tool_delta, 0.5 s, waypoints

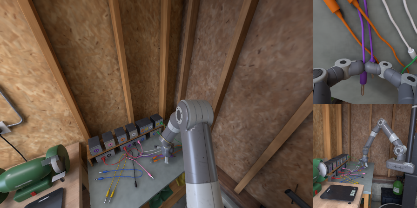R 100 813 545, 12 97 20, 23 -22 95, 0, tips 0 -13 157, 30 114 166, 0 9 159, -30 111 168. Base. Camera 846, 0 50 87, 100 0 0

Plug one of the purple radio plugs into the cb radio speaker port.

R512480427499504484500t500508496i500489507m500487493r500497502 B500500500
